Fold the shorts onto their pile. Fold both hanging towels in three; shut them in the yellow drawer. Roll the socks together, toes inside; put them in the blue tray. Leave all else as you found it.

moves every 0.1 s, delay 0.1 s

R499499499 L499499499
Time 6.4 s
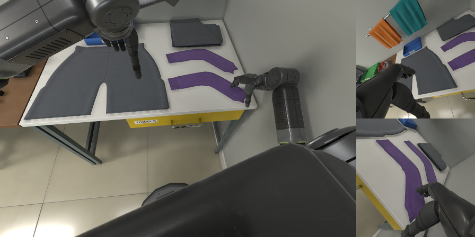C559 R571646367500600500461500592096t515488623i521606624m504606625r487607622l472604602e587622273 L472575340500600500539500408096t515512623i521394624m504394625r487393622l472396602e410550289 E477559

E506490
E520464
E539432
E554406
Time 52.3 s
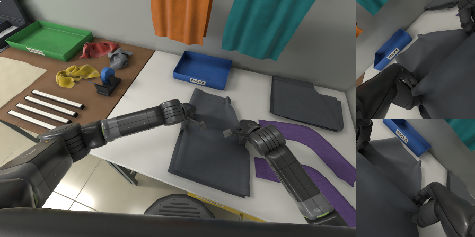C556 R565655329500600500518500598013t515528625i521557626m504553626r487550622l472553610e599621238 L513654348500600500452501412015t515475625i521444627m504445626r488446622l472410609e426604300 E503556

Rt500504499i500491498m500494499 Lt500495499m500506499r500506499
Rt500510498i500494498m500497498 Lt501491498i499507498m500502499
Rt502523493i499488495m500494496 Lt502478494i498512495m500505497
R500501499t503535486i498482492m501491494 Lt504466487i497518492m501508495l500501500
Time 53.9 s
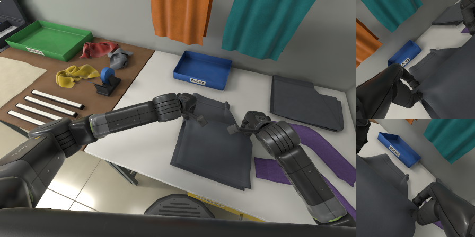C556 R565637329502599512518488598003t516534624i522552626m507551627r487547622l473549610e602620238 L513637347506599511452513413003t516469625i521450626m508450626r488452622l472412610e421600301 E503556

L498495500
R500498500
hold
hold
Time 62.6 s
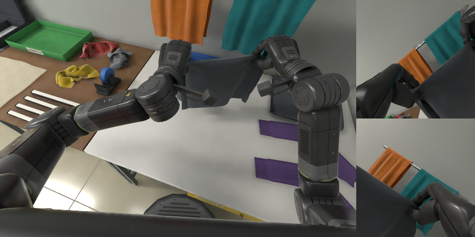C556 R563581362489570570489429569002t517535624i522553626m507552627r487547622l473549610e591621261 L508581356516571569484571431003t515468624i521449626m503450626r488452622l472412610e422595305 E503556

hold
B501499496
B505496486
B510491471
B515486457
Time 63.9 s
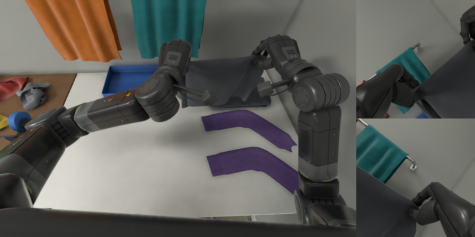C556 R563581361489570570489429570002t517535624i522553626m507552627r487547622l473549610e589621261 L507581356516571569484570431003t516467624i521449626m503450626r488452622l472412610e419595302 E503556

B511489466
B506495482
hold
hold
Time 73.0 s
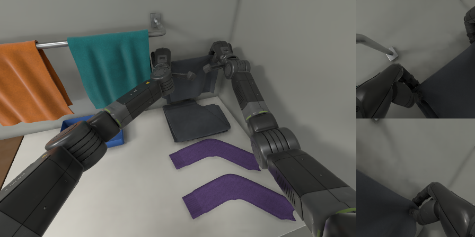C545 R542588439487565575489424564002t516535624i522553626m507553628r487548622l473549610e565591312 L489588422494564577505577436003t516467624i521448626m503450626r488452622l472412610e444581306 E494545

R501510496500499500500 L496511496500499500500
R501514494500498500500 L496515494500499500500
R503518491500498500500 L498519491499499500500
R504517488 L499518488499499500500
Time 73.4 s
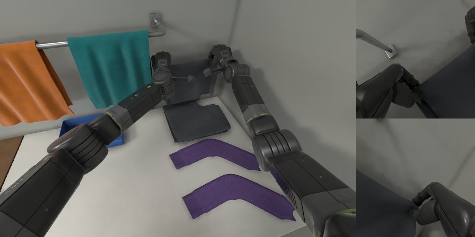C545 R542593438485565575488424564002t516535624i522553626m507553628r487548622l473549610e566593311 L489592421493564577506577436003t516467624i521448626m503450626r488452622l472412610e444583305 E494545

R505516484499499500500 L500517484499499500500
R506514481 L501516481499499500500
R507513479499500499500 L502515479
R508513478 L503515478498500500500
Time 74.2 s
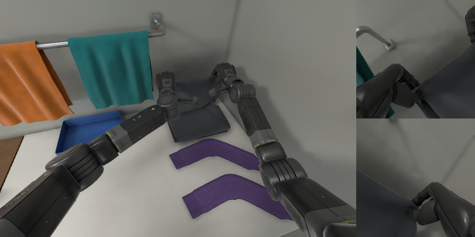C545 R546606424484567573486426565002t516535624i522553626m507552627r487548622l473549610e573609299 L493606407493566574506575434003t516467624i521448626m503450626r488452622l472412610e440595300 E494545

R507516480 L502516480
R507515481499501500500 L503515480
R507515481498501500500 L502517480498500500500
R507514481 L502516481
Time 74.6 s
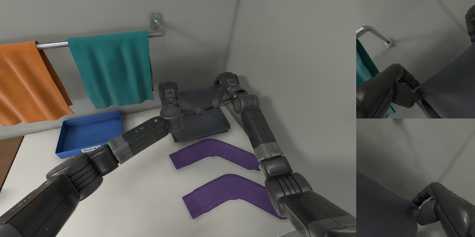C545 R549613416485568572486426566002t516535624i522553626m507552627r487548622l473549610e576615291 L496613399493568573507574433003t516467624i521448626m503450626r488452622l472412610e439600296 E494545

R506513483 L502515483
R506512485499500499500 L501513484499499500500
R505507489 L500509489e497503497
R503504493 L499506492499500500500e497501499
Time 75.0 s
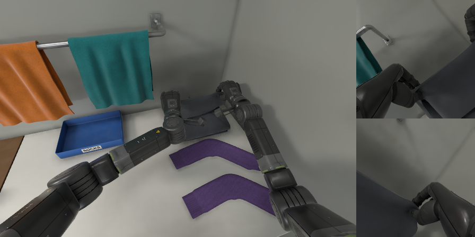C545 R551619409485569571486428568002t516535624i522553626m507552627r487548622l473549610e578620284 L498619392493569572507573432003t516467624i521448626m503450626r488452622l472412610e438605293 E494545

hold
R501500498
hold
hold
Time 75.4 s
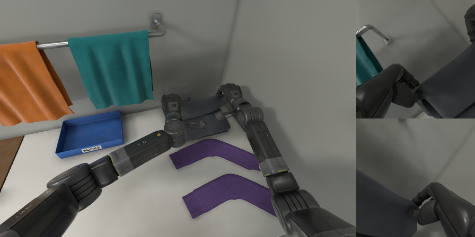C545 R552621408485569571485428568002t516535624i522553626m507552627r487548622l473549610e579620283 L499620390493569572507572431003t516467624i521448626m503450626r488452622l472412610e438605293 E494545

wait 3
R501500497500500500500 L497502497
R502503495 L498505494499499500500
R504508491499499500500 L499509490
R505511487 L501513486499499500500
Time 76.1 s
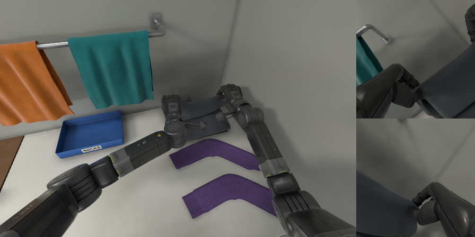C545 R552621407485569570485428568002t516535624i522553626m507552627r487548622l473549610e580621282 L499621389493569572507572431003t516467624i521448626m503450626r488452622l472412610e438606292 E494545

R506515484499499499500 L502517484499498500500
R507517483499498499500 L502519482
R507519482499498500500 L502520482498498500500
R507519482499498500500 L503521482
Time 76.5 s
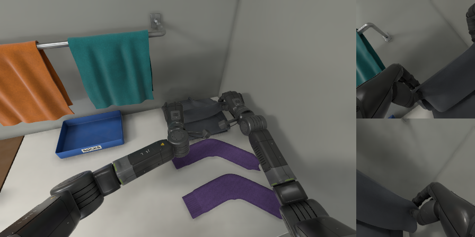C545 R554628401484571569483429569002t516535624i522553626m507552627r487548622l473549610e584622276 L501627384492570571508571431003t516467624i521448626m503450626r488452622l472412610e439610289 E494545

R506520483498499499500 L502521482498499500500
R506520484498499499500 L502522482498499500500e501508492
R506519484 L502522483498499500500
R506519484498500500500 L502521484498499500500
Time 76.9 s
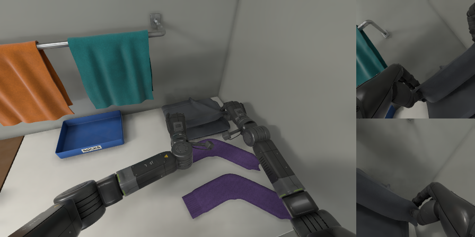C545 R556637394483572567482431570002t516535624i522553626m507552627r487548622l473549610e589623270 L503636377491572569509570429003t516467624i521448626m503450626r488452622l472412610e440614285 E494545

R505519485 L501520485497500500500
R505516488498500499500 L501518487
R504511491 L499513490
R503507494 L499509493499500500500
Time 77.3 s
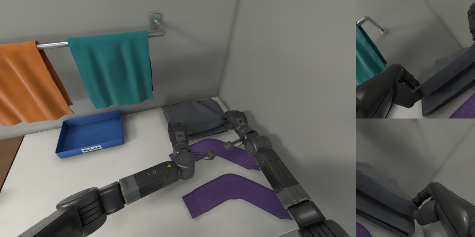C545 R558645388483574565481432571002t516535624i522553626m507552627r487548622l473549610e591624265 L505644371491573567510568427003t516467624i521448626m503450626r488452622l472412610e442617282 E494545

hold
hold
hold
R501502500t503531486i497481492m498488493r500502500l499502500 L497504499t503468486i497520491m502508495r500498500l500499500
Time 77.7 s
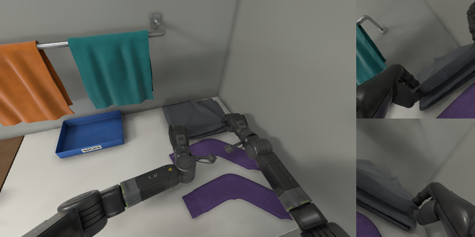C545 R558647387483574565481433572002t516535624i522553626m507552627r487548622l473549610e592624264 L505646370491574567509568427003t516467624i521448626m503450626r488452622l472412610e442618281 E494545

R501504501t501512495i498498498m497501497r500508500l497511501 L497506500t501486495i499503498m501494499r499492501l500502500
Rt499490500i499516501m498517499r498527502l498524501 L497505499t499507499i499483500m500477501r499480501l501509501
Rt499482501i500518499m498518499r499528501l501525500 Lt499516500i499481499m500477499r499478500l501510500
Rt499479501i500522498m499516498r501518499l502517499 Lt499520501i499478498m500481499r499481499l500504499
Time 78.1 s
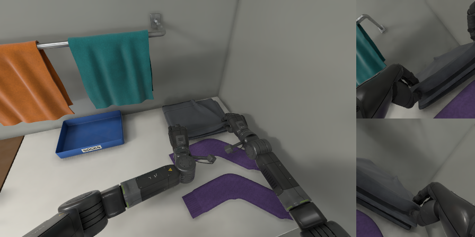C545 R559648388483574565481433572014t516533623i521561627m505562626r486565624l470566611e592624264 L505648370491574567510568427015t516468623i521440626m504435626r487439623l473418610e442618281 E494545

Rt500488500i500512498m499511499r502506498l502508498 L499500499t500512501i500486499m500492499r500490499
Rt500495500i500505500m500506500 Lt500506500i500494500m500498500r501495499l500500499
R498500499 Lt500501500i500500501
Rt500497500 Lt500499500
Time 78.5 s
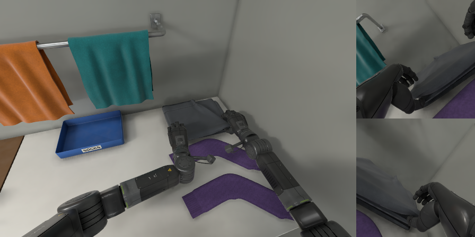C545 R559648388483574565481433572043t515518624i521577625m504576625r488576622l473578609e592624264 L504648370491574567509567427046t515484624i521422625m504423625r487424621l473421609e442618281 E494545

Li500501500
hold
Rt501497501 Lt500499500
hold
R500499496 L500499497
R502500492 L502499492
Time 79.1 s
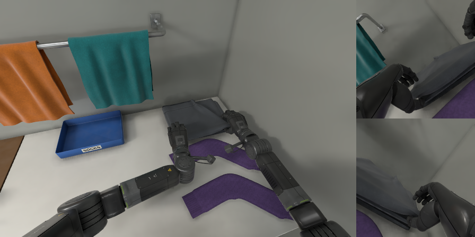C545 R559648388483574565481433572043t515518624i521576626m504576625r488576622l473579609e592624264 L504648370491574567509567427044t515483624i521424625m504424625r487424621l473422609e442618281 E494545

R504498485 L504498485
R506495477t500501500 L506496477e499504494
R505492476 L505492477
R502488483 L503489482
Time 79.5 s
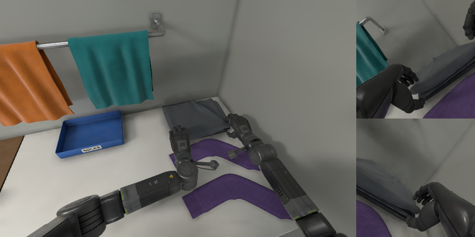C545 R561648380483574565481433572045t516516625i521576626m504576625r488576622l473579609e594625258 L507647363491574567510567427044t515483624i521424625m504424625r487424621l473422609e441620279 E494545

R494481489 L497483488
R486473492 L491474491
R480470492 L485469492
R478470492500500500500 L482470492500500499500e482496503
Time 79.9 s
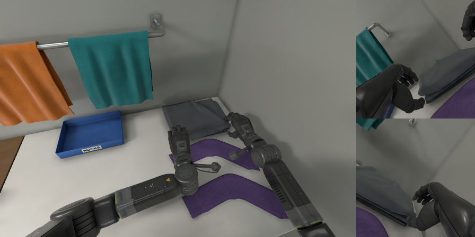C545 R558639376483574565481433572045t516517625i521576626m504576625r488576622l473579609e592627253 L505639358491574567509567427044t515483624i521424625m504424625r487424621l473422609e438620277 E494545

R478474492499499502500 L481474493500500497500e479496502
R480479494498498505500 L480480493500501495500e477497497
R481482495498498507500 L478483494501502493500e474497493
R481483495498498507500 L475483494501502492500e471497491
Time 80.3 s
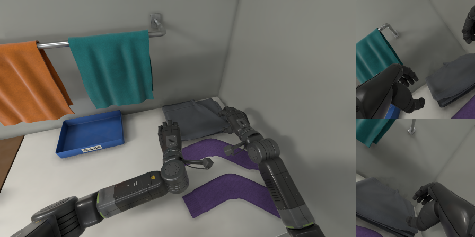C545 R549628373478574563483433573045t516517625i521576626m504576625r488576622l473579609e586630253 L497628355496574567512567426044t515483624i521424625m504424625r487424621l473422609e429619277 E494545

R479484496498498507500 L473484493501502492500e469496490
R479484497498497507500 L471485492501502492500e468495489
R479485497497497508500 L468486492501502493500e466493486
R479487497497498508500 L466488493500501493500e465491484
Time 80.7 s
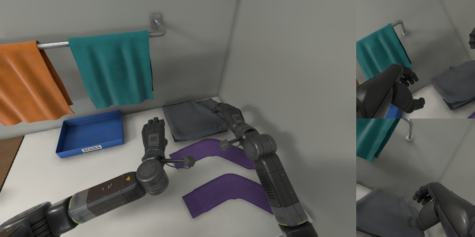C545 R540622371468574560488434574045t516517625i521576626m504576625r488576622l473579609e582631255 L486622352507573568518566427044t515483624i521424625m504424625r487424621l473422609e416617273 E494545

R478489498498498507500e482503505 L465490493500501492500e464488481
R477491499498498507500e482503505 L463491492501502492500e461486478
R479493500498498507500e485503505 L464493493501502493500e463484477
R481496500498498506500e487502505 L466496494501502494500e467484477
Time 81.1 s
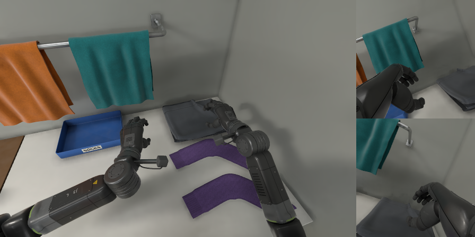C545 R531618370458572556493436576045t516517625i521576626m504576625r488576622l473579609e576632258 L471618349517571568523564427044t515483624i521424625m504424625r487424621l473422609e400612265 E494545

R486497500499498505500e492501504 L474498496501501495500e475486481
R491498500499499503500e499500503 L483498497
R496499500e502499502 L491499498500500498500
hold
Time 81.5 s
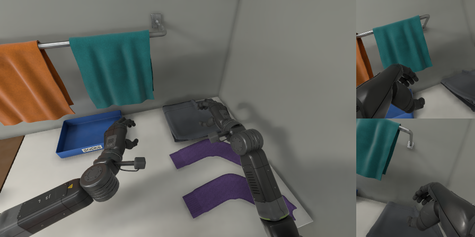C545 R525617370453570554495437578045t516517625i521576626m504576625r488576622l473579609e572632259 L461617347522570568526563427044t515483624i521424625m504424625r487424621l473422609e389606258 E494545

L500499500500500500500
hold
R500500500
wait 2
R501500500 L501500501
hold
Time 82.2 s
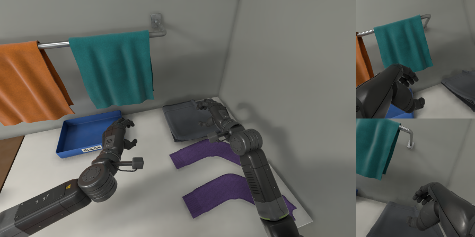C545 R525617370453570554495437578045t516517625i521576626m504576625r488576622l473579609e573632260 L461617347522570568527563427044t515483624i521424625m504424625r487424621l473422609e388606257 E494545

hold
hold
B499501502
B495504512
B487509529
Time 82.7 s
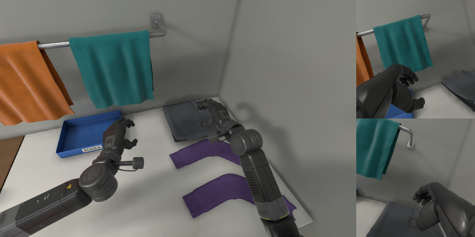C545 R525617370453570554495437578045t516517625i521576626m504576625r488576622l473579609e573632259 L461617348522570568527563427044t515483624i521424625m504424625r487424621l473422609e388606257 E494545

B479514546
B475516555
L498498496 B475516555
B479514545
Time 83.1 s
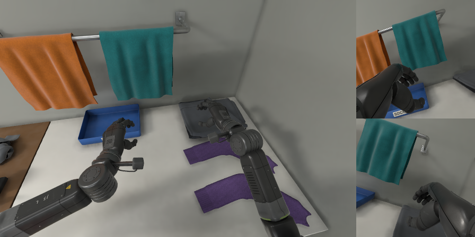C545 R525617370453570554495437578045t516517625i521576626m504576625r488576622l473579609e573632258 L461617347522570568527563427044t515483624i521424625m504424625r487424621l473422609e388606256 E494545

B487509528
hold
hold
hold
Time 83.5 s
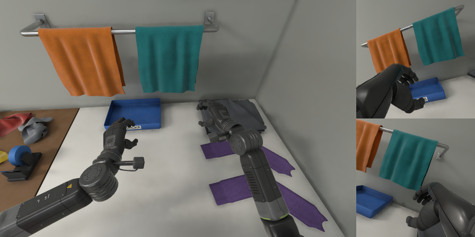C545 R526617371453570554495437577045t516517625i521576626m504576625r488576622l473579609e574632261 L462617348523569569527563427044t515483624i521424625m504424625r487424621l473422609e390606259 E494545

hold
hold
hold
hold
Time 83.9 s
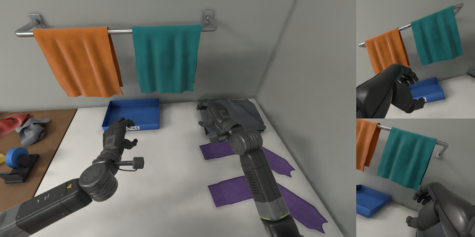C545 R525617370453570554495437578045t516517625i521576626m504576625r488576622l473579609e573632259 L461617348522570568527563427044t515483624i521424625m504424625r487424621l473422609e388606257 E494545

hold
hold
E503499
E514493
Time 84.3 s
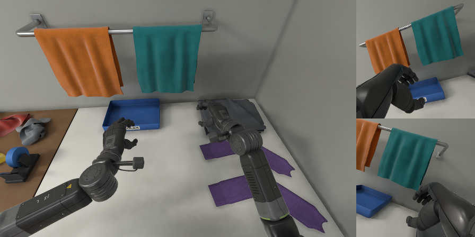C545 R525617370453570554495437578045t516517625i521576626m504576625r488576622l473579609e573632259 L461617348522570568527563427044t515483624i521424625m504424625r487424621l473422609e388606257 E494545

E525488
E525487
hold
hold
